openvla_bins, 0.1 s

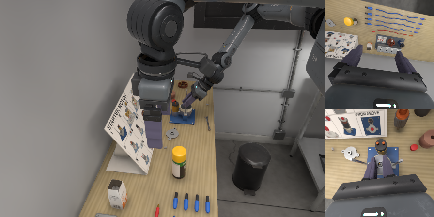R 120 -28 1203, -62 63 46, -3 -60 80, 20. L -6 34 483, 3 80 60, -17 60 -78, 94. Base. Camera 797, -3 -80 -60

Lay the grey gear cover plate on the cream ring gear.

128 129 129 128 128 128 1 128 128 128 128 128 128 255 128 128 128
